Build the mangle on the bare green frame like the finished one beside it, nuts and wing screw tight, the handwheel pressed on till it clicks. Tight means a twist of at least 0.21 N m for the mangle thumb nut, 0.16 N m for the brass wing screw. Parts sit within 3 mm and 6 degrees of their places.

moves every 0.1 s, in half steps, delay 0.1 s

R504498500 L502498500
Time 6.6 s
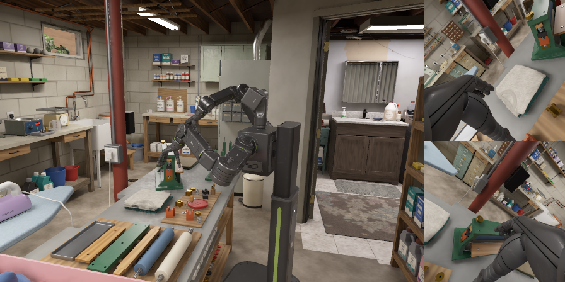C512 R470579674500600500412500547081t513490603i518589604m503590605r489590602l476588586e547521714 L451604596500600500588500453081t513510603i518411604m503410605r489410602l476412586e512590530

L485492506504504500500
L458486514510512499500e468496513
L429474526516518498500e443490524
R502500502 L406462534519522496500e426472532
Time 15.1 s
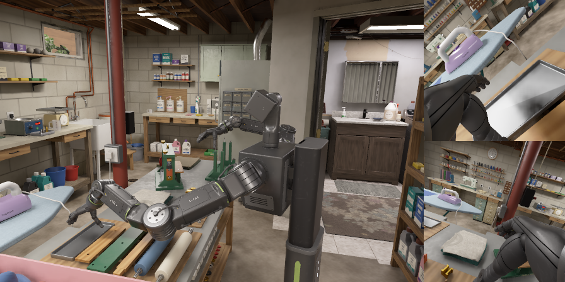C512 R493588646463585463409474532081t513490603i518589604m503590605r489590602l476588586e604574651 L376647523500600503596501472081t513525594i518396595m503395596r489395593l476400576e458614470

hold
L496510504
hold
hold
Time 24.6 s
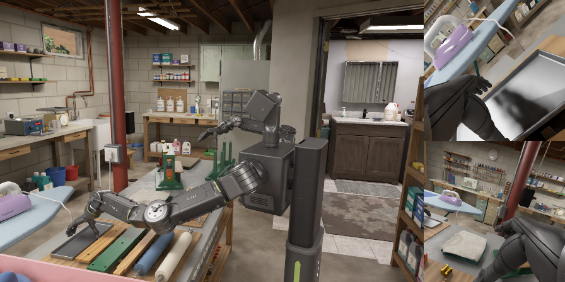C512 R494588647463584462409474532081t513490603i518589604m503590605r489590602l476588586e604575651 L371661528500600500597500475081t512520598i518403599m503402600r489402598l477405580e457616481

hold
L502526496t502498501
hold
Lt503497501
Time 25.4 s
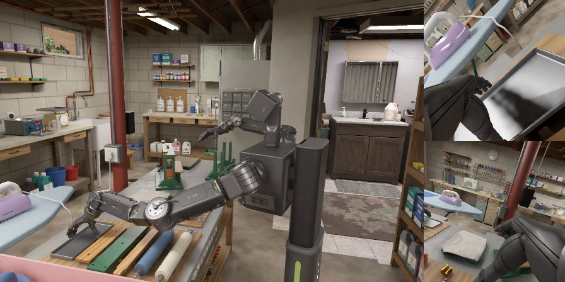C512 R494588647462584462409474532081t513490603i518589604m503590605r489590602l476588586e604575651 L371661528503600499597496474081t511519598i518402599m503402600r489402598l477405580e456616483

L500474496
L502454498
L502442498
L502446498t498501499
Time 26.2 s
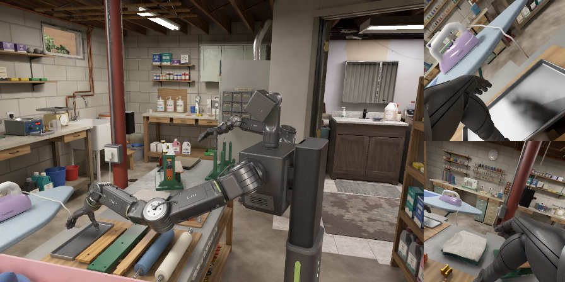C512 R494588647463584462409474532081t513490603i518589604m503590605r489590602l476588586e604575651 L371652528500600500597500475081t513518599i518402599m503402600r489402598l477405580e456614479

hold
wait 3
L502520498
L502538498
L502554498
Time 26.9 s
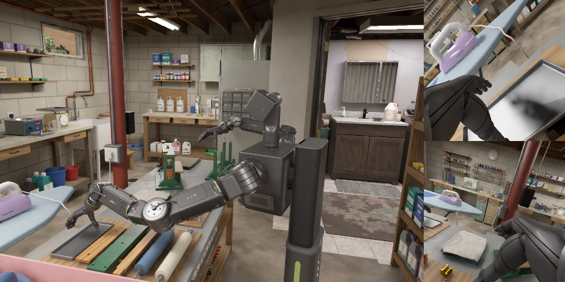C512 R494588647463584462409474532081t513490603i518589604m503590605r489590602l476588586e604575651 L371652528500600500597500475081t513518599i518402599m503402600r489402598l477405580e456614480

L502556498
L502550498
L502538498
L502524498
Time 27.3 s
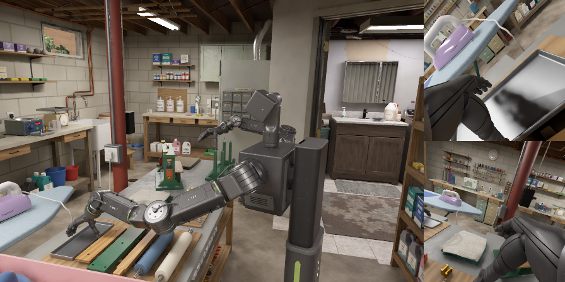C512 R494588647463584462409474532081t513490603i518589604m503590605r489590602l476588586e604575651 L371661528500600500597500475081t513518599i518402599m503402600r489402598l477405580e457617481

hold
hold
Li500501500
Lt500501500
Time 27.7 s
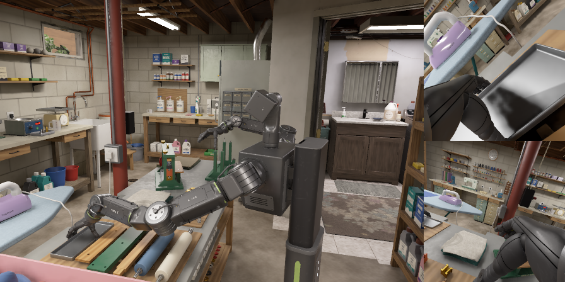C512 R494588647463584462409474532081t513490603i518589604m503590605r489590602l476588586e604575651 L371664528500600500597500475081t513518599i518402599m503402600r489402598l477405580e458618482

hold
Lt500496502m500504503r500506503l500506505
Lt500495503i500499500
Lm500504503r500505503
Lt500501499m500506503r500499500l500504503
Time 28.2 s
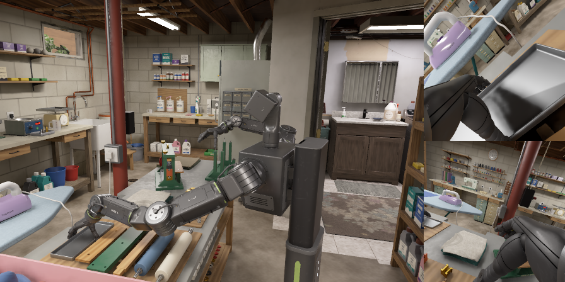C512 R494588647463584462409474532081t513490603i518589604m503590605r489590602l476588586e604575651 L371664528500600500597500475081t513517600i518401599m503404602r489405599l477410584e458618482

Lt500497501i500502501m500502500r500501500l500501501
Lt499490503i500505502m500503500r500503501
Lt499484505i500508503m500505500
Lt500480505i500509503m500506501
L502494498t500482504r500504501
L502486498m500506501
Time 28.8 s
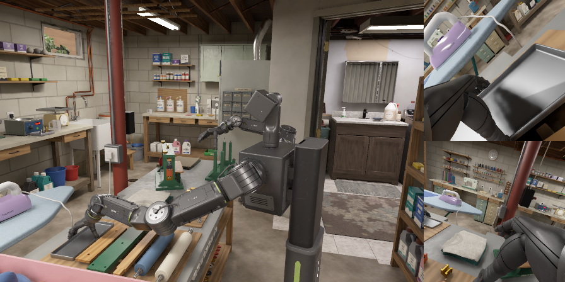C512 R494588647463584462409474532081t513490603i518589604m503590605r489590602l476588586e604575651 L371664528500600500597500475081t513515601i518404600m503405602r489405600l477412585e458618481

L500472498
L500454498m500507502
L502442498
L502434500e491474491
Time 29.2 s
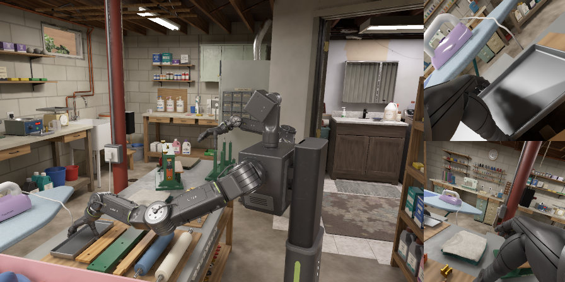C512 R494588647463584462409474532081t513490603i518589604m503590605r489590602l476588586e604575651 L371661527500600500597500475081t514513601i518404600m503405602r489405599l477412585e457617481

L502444500
L502462498t498485503r501504501
L502482498
hold
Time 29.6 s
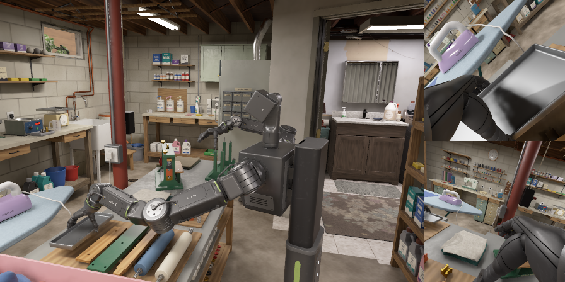C512 R494588647463584462409474532081t513490603i518589604m503590605r489590602l476588586e604575651 L371653527500600500597500475081t514513601i518404600m503405603r489405599l477412585e456614479

hold
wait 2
L502470498
L504440498t497486503m501507501
L504404498
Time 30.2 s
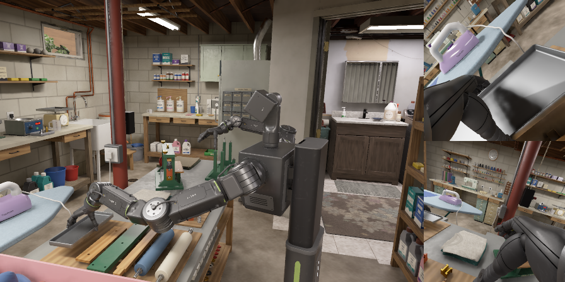C512 R494588647463584462409474532081t513490603i518589604m503590605r489590602l476588586e604575651 L371651527500600500597500475081t514513601i518404600m503405603r489405599l477412585e456613479

L504382498500498498500
L504366498e479436504
L504358500498500498500e478414502
L504356500e478402502
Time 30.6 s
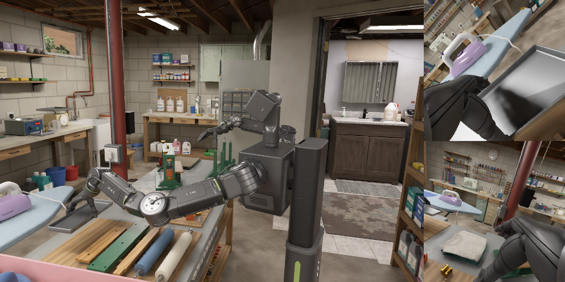C512 R494588647463584462409474532081t513490603i518589604m503590605r489590602l476588586e604575651 L371635528501600500597499475081t513513601i518404600m504405603r490405599l477412585e454607478

L502356498e484396502
L502364496e489400505
Re498496500 L500376496502500502500e493406507
L500396498e499420508
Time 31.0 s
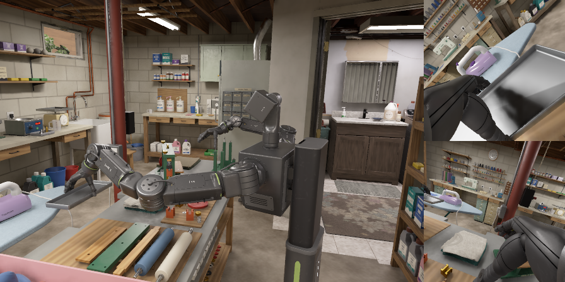C512 R494588647463584462409474532081t513490603i518589604m503590605r489590602l476588586e604575651 L371612528501600499597499475081t513513601i518404600m504405602r490405599l477412585e451591478

L500418498e501436510
L500446498
hold
hold
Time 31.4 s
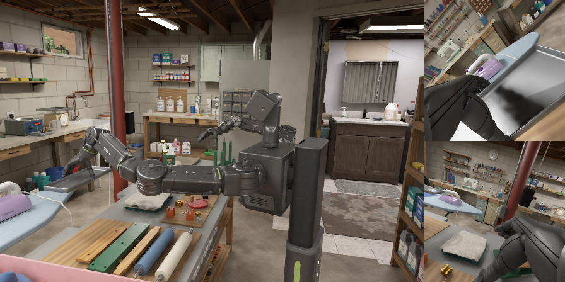C512 R494588647463584462409474532081t513490603i518589604m503590605r489590602l476588586e604575651 L371598528500600500597500475081t513513601i518404600m504405602r490405599l477412585e450580479

Lt499486503r500505502
hold
hold
B500499500
B500495500
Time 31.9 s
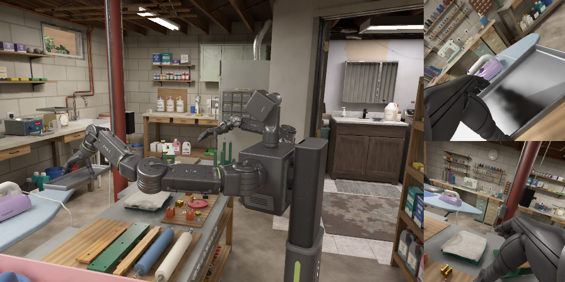C512 R494588647463584462409474532081t513490603i518589604m503590605r489590602l476588586e605575651 L371597528500600500597500475081t513513601i518404600m504405603r489405599l477412585e450579479

B501490500
Lt499487503r500506502 B501485500
B502479500
B502474501
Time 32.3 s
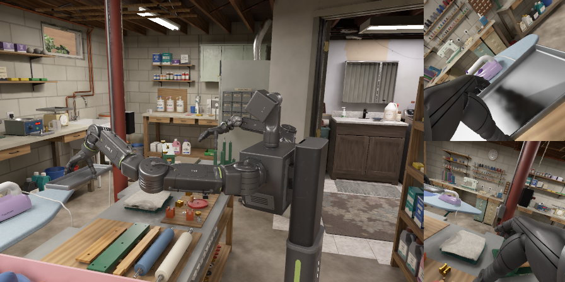C512 R495587650463585462409474532081t513490603i518589604m503590605r489590602l476588586e606574655 L372597530500600500597500475081t513513601i518404600m504405603r489405599l477412585e452579483

B502469501
B502465501
B503460500
B503456500
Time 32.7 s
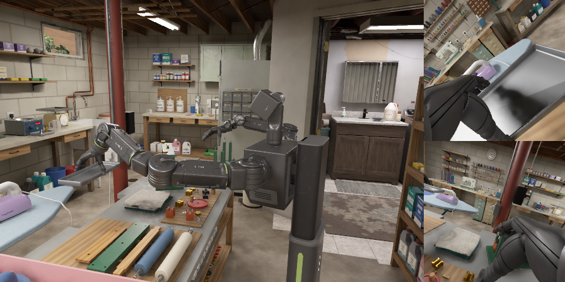C512 R501587662463585462409474531081t513490603i518589604m503590605r489590602l476588586e612575667 L378597542500600500597500475081t513513601i518404600m504405603r489405599l477412585e458579494

B503452501
B504448501
B504444501
B504441501
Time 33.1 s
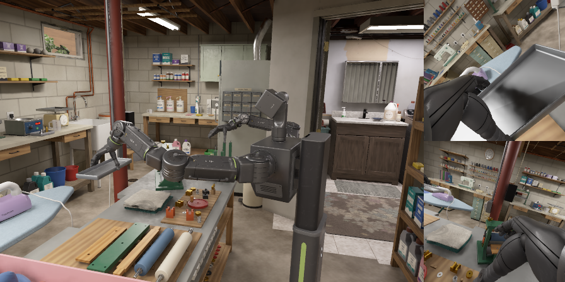C512 R510587680463585462409474531081t513490603i518589604m503590605r489590602l476588586e621574686 L387597561500600500597500475081t513513601i518404600m504405603r489405599l477412585e467579513

B504438501
B505436501
B505434501
B505432501
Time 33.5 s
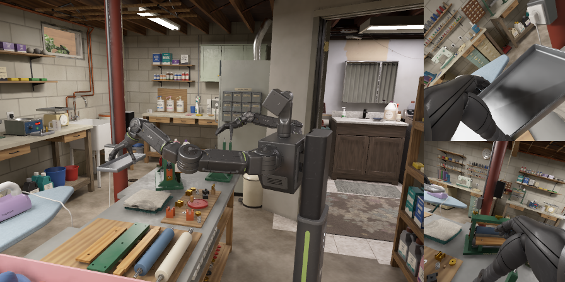C512 R521587705463585462409474531081t513490603i518589604m503590605r489590602l476588586e632575710 L399597584500600500597500476081t513513601i518404600m504405603r489405599l477412585e479579537

B505430501
B505429501
Lt498488503m500508502r501507502 B505428501
B505428501
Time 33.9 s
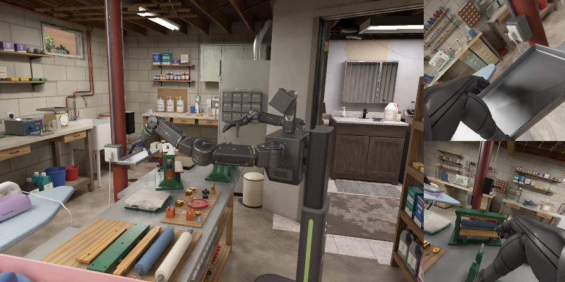C512 R534588732463585461408474531081t513490603i518589604m503590605r489590602l476588586e645575738 L412597612500600500597500476081t513513601i518404600m504405603r489405599l477412585e492579564

B505428501
B505429502
B505430502
B505431501
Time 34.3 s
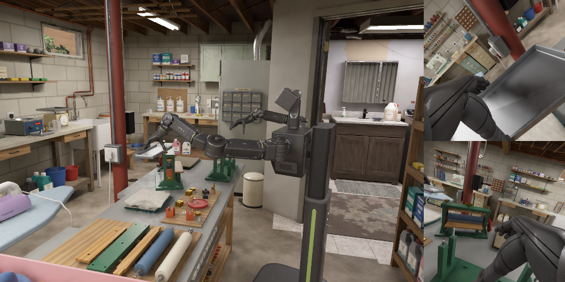C512 R547588761463584461408474530081t513490603i518589604m503590605r489590602l476588586e658575767 L426597640500600500597500476081t513514601i518404600m503406603r490406600l477412585e506579592

B505432501
B505434501
B504437501
L502498496 B504440501
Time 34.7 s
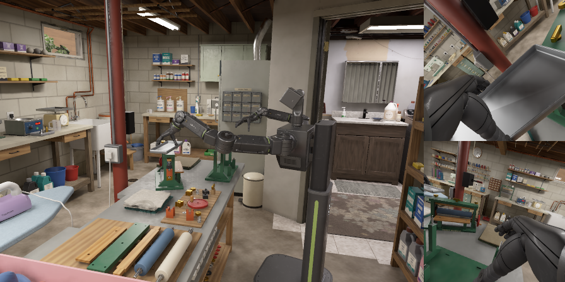C512 R559588788463584461408474530081t513490603i518589604m503590605r489590602l476588586e670575794 L439597666500600500597500477081t513514601i518404600m503406603r490406600l477412585e519579619

B504443501
Li500506502m501507501r500506502 B504446501
B503450501
B503454501
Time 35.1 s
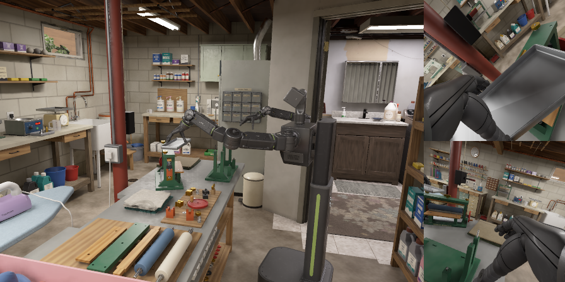C512 R570588810463584461408474530081t513490603i518589604m503590605r489590602l476588586e680575817 L450597688500600500597500477081t513514601i518405600m503406603r490406600l477412585e530579642

B503458500
B503463500
B502467501
B502472501
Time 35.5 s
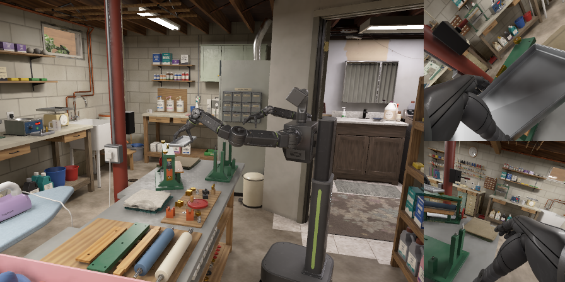C512 R578588828463584461408474530081t513490603i518589604m503590605r489590602l476588586e688575834 L458597705500600500597500477081t513514601i518405600m504406603r489406600l477412585e538579658

B502477500
B501482500
B501487500
B501493500
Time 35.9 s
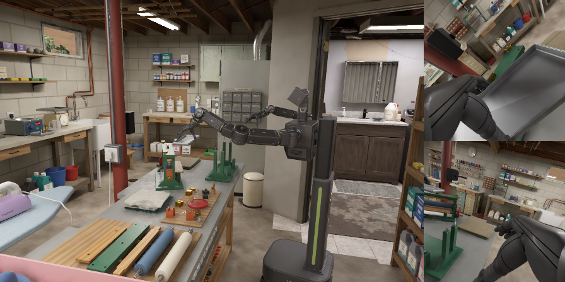C512 R582588837464584461408474529081t513490603i518589604m503590605r489590602l476588586e692574844 L462597715500600500597500477081t513514601i518405600m504406603r489406600l477412585e542579668

hold
hold
hold
hold
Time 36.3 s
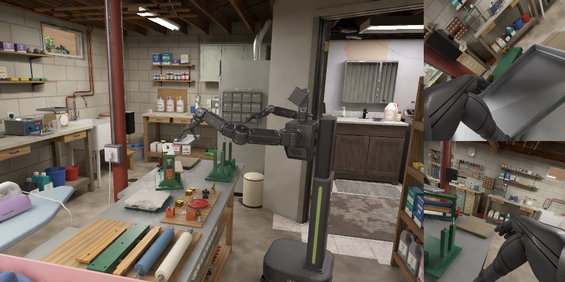C512 R582588839464584461408474529081t513490603i518589604m503590605r489590602l476588586e693574846 L463597716500600500597500477081t513514601i518405600m504406603r489406600l477412585e543579670

hold
L524494519500500502500e498494496
L544494539498502504500e504486484
L570490562496502504500e506476483
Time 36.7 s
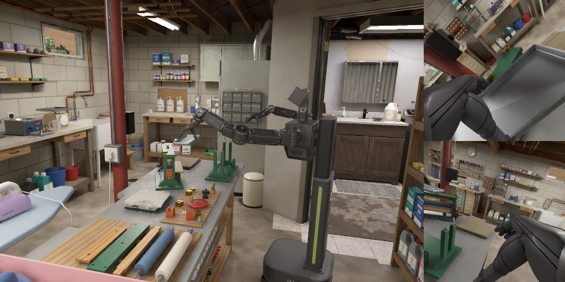C512 R582588838464584461408474529081t513490603i518589604m503590605r489590602l476588586e693575845 L463597717500600500597500477081t513514601i518405600m504406603r489406600l477412585e543579669

L590488578494504503500e507462487
L605488590494504501500e506448501
L612488595492502501500e509436511
L615490593492502499500e512426521
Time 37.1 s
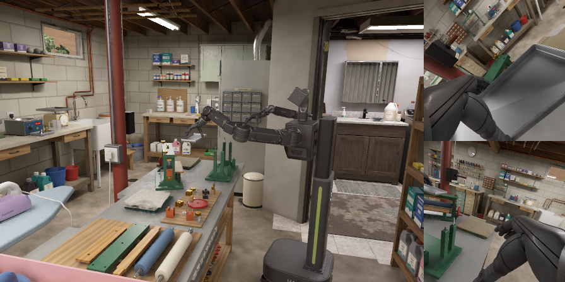C512 R582588838464585461408474529081t513490603i518589604m503590605r489590602l476588586e693575845 L473595726497600497597502476081t513514601i518405600m504406603r489406600l477412585e544574666

L617492591492502499500e512422536
L619496589494502497500e515424544
L619502587494502495500e518426552
L619510585e522428555
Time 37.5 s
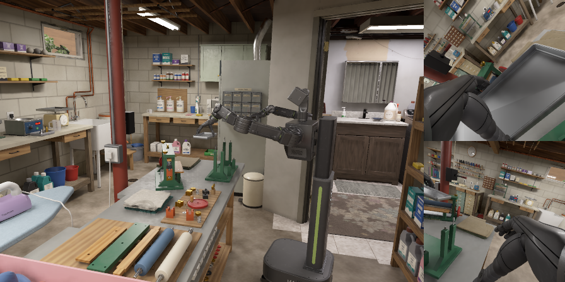C512 R582588838464584461408474529081t513490603i518589604m503590605r489590602l476588586e693574845 L494594743497600492597501474081t513514601i518405600m504406603r489406600l477412585e546562670

L618522579501502494500e526430555
L612536564507502493500e527436545
L599550549511502491500e527444533
L575554528515500492500e516468516
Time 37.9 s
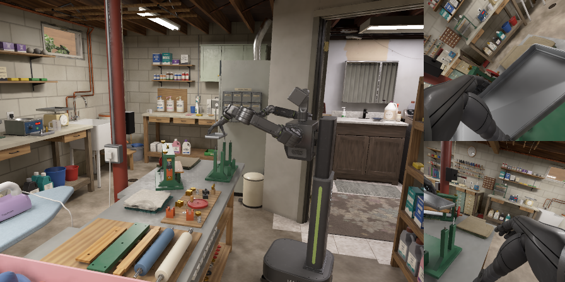C512 R582588839464584461408474529081t513490603i518589604m503590605r489590602l476588586e693575845 L513598757499600492596498473081t513514601i518405600m504406603r489406600l477412585e550551678

L553552512515500492500e504492502
L532536501e498504496
hold
hold
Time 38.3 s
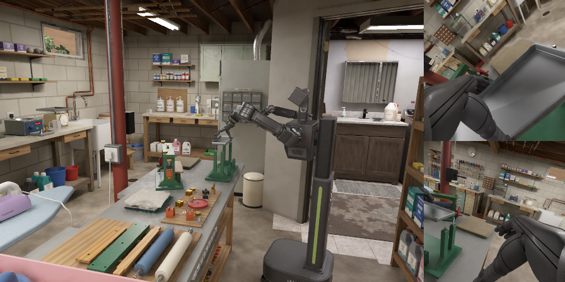C512 R582588838464584461408474529081t513490603i518589604m503590605r489590602l476588586e693574845 L523606761503600499596496473081t513514601i518405600m504406603r489406600l477412585e552547680

L502500498502500500500
L502498498
hold
hold
L500508498i500505502m499507501r501506502
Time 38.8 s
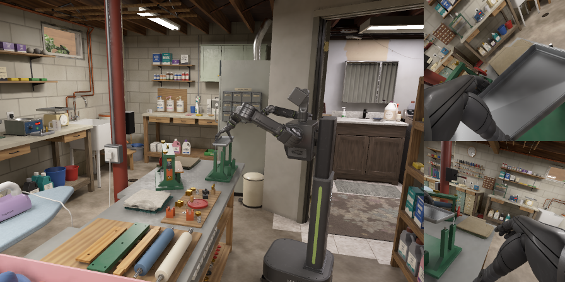C512 R582588838464584461408474529081t513490603i518589604m503590605r489590602l476588586e693575845 L524607761504600500596496473081t513514601i518405600m504406603r489406600l477412585e552548679

L500520498
L498528500498500502500
L498534500
L498546500
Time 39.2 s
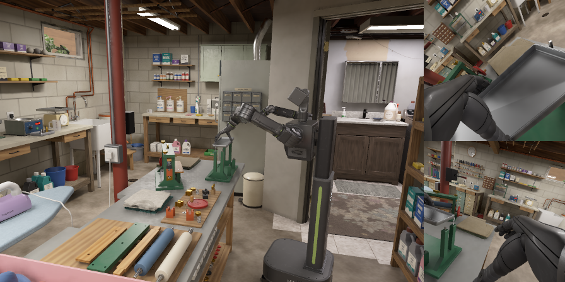C512 R582588838464584461408474529081t513490603i518589604m503590605r489590602l476588586e693575845 L523610761504600500596496473081t513514601i518404600m503406603r489406600l477412585e551549680

L500562498
L502584496e484534518
L502600496e483540522
L502610496e481548526
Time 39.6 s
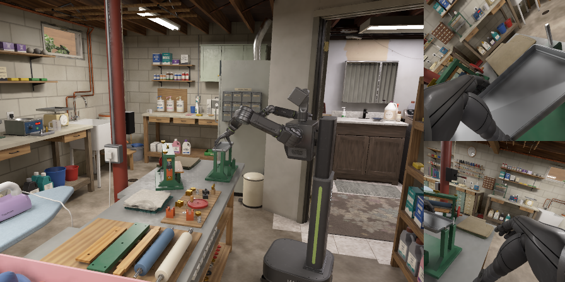C512 R582588838464584461408474529081t513490603i518589604m503590605r489590602l476588586e693574845 L523620762503600499596497473081t513514601i518404600m503406603r489406600l477412585e549553682

L502616498e481556528
L502616498e478572522
L502614496e478584518
L500602496
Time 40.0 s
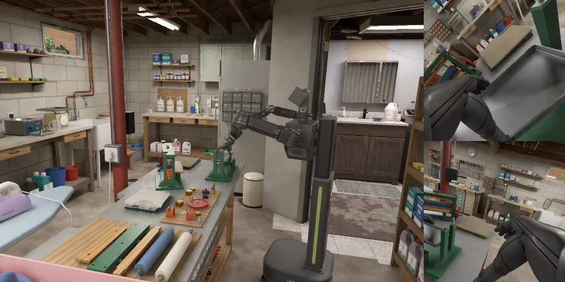C512 R582588839464584461408474529081t513490603i518589604m503590605r489590602l476588586e693574845 L523638762503600499596497473081t513514601i518404600m503406603r489406600l477412585e546561686

L502586496t497487503m501507501r501507502
L502562496502500502500
L502544496
L502530498
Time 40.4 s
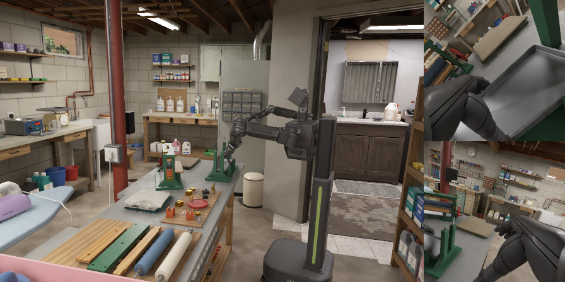C512 R582588838464584461408474529081t513490603i518589604m503590605r489590602l476588586e693575845 L523653762503600499596497473081t513514601i518404600m503406603r490406600l477412585e543572688

L500524498
L500518498
L500518496
L500518496
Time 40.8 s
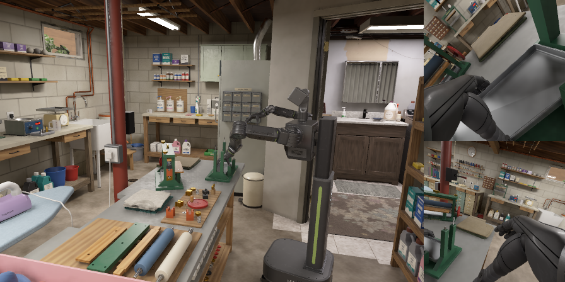C512 R582588838464584461408474529081t513490603i518589604m503590605r489590602l476588586e693575845 L523658762502600500596498473081t513514601i518404600m503406603r490406600l477412585e543576689

L500516496
hold
L502504498
hold
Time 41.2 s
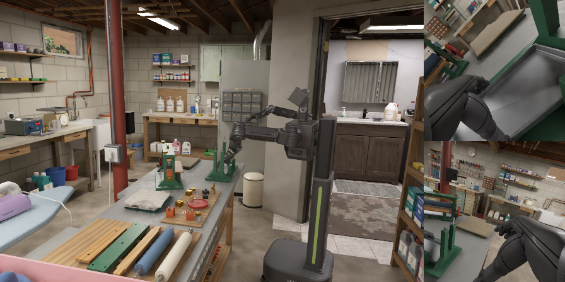C512 R582588838464584461408474529081t513490603i518589604m503590605r489590602l476588586e693575845 L523661762502600500596498473081t513514601i518404600m503406603r490406600l477412585e543577689

hold
L500502498t499494502i500503501m500504501r500503501
Lt501500500i500500501m500501500r500500501
Lt500501499i500499499m500499499r500499499l500499499
Lt500501499i500499499m500498499r500499499l500498499
Lt499502499i500498498m500498499r500498498l500496497
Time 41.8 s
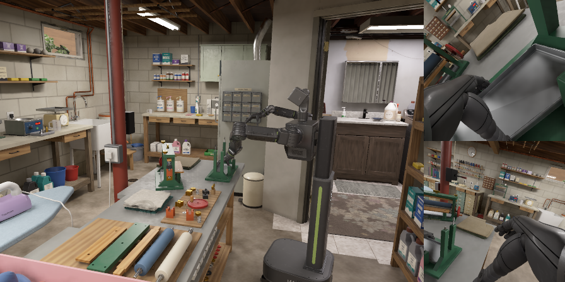C512 R582588838463584461408474529081t513490603i518589604m503590605r489590602l476588586e693575845 L523661762502600500596498473081t513516600i518403599m503405602r490404600l477412585e543578690

Lt497502499i500497498m500497498r500497498
Lt498504498i500496497m500495497r500496497l500496497
Lt498503498i500499499r500497498l500497498
Li500501501m500498499
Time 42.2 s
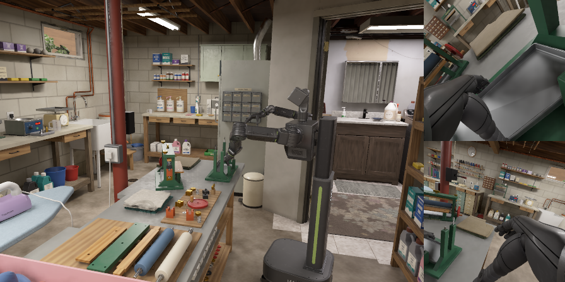C512 R582588838464584461408474529081t513490603i518589604m503590605r489590602l476588586e693575845 L523662762502600500596498473081t511518599i518400597m503401600r489402597l477410584e543578690

Lt501502498m500499499r500498499l500496497
Lt502502499i500500501l500495496
Lt502502499i500499500
Ll499496497
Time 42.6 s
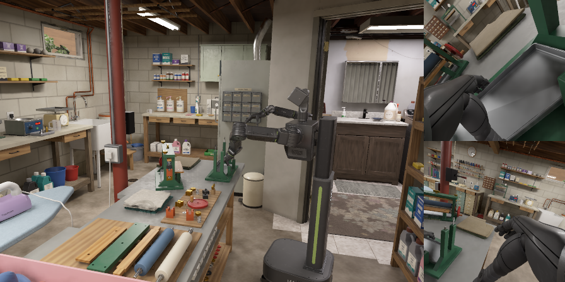C512 R582588838464584461408474529081t513490603i518589604m503590605r489590602l476588586e693575845 L523662762502600500596498473081t512522597i518400598m503399598r489399595l477405581e543578690

hold
Lr500499500
hold
L502496498
L502488498i500499499
L502476496e502480500
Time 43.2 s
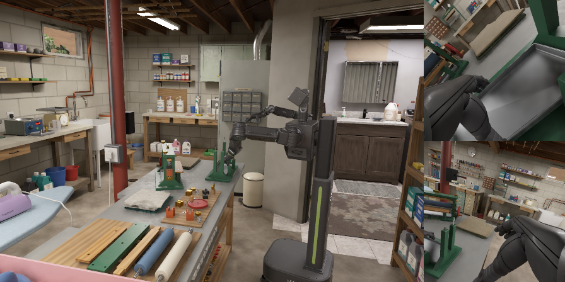C512 R582588838464584461408474529081t513490603i518589604m503590605r489590602l476588586e693575845 L523661762502600500596498473081t513523596i518399597m503398598r489398595l476402578e543578690

L500462496
L500454496
L500462498
hold
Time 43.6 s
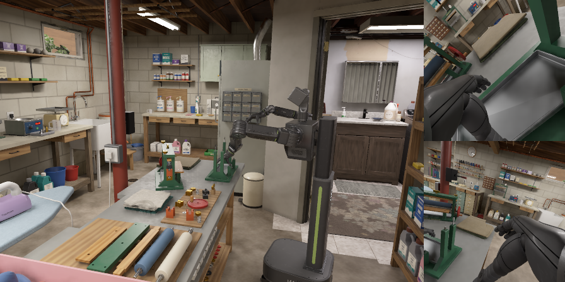C512 R582588838464584461408474529081t513490603i518589604m503590605r489590602l476588586e693574845 L523656762502600500596498473081t513523596i518399597m503398598r489398595l476402578e543574689

hold
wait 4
Li500501501
Lt500497502i500504503m500502502r500501500
Lt502494504i500508505m500506504r500504502l500501501
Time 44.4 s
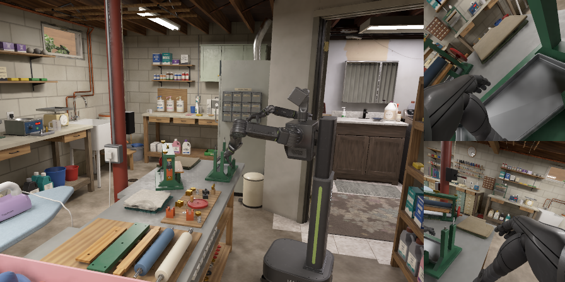C512 R582588838464584461408474529081t513490603i518589604m503590605r489590602l476588586e693574845 L523654762502600500596498473081t513523596i518399597m503398598r489398595l476402578e543573688

Lt502491506i500510506m500509506r500508505l500504504
Lt501491505i500509505m500510506r500510506l500507506
Lr500509505
Lt498496501l500506504
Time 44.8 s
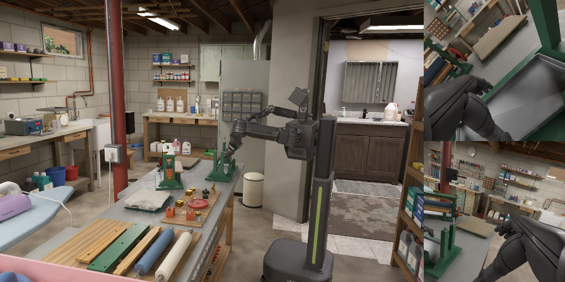C512 R582588838464584461408474529081t513490603i518589604m503590605r489590602l476588586e693574845 L523654762502600500596498473081t514514602i518408603m503407604r489405599l476406582e543573688

Lr500502501
hold
L500498496t500496501i500503501m500501500r500501500l500501501
L497478490498500500500t500489502i500510501m500507500r500507500l500504503
L492448479496500498500t500484501i500514501m500512500r500512500l500509505
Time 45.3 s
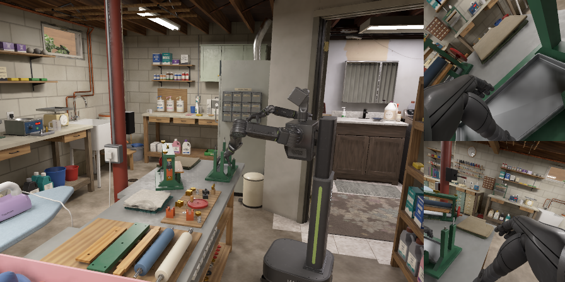C512 R582588838464584461408474529081t513490603i518589604m503590605r489590602l476588586e693574845 L523654762502600500596498473081t513510603i518412604m503410606r489410602l476412586e543573688

L486414464496502496500t500486501i500512500m500511500r500512500
L481388452494502495500t500489500i500511500m500511500r500512500l501508503e512436441
L476374441492504495500t500490500i500511500m500512500r500512500l501511502e519430432
L473366433490504495500t500495500i500505500m500512500r500511500l500508501e524432426
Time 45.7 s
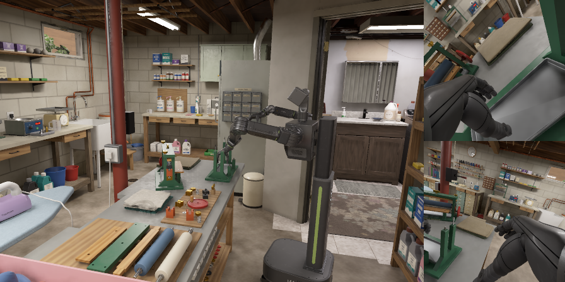C512 R582588839464584461408474529081t513490603i518589604m503590605r489590602l476588586e693574845 L521643757504600498596496472055t513493605i518428605m503424606r490424602l477422590e544566682

L468366426490504495500t500496500i500505500m500505500r500505500l500506500e527442422
L463370417490504495500t500501500i500501500r500503500l500505500e529452421
L458378409489504495500t500495499i500504499m500500499
L453388398489504495500t500499500i500501500m500503500l500502500
